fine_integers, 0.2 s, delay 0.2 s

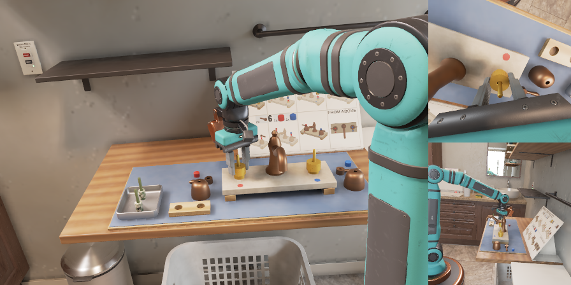R 600 145 842, 0 0 -100, -39 92 0, 37. Camera -289 292 1364, 90 -9 -44, -14 -99 -9
59998,14474,84172,6316,-30743,8,3699

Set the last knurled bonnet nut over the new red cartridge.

60091,14438,83953,-9535,-29897,-6,0
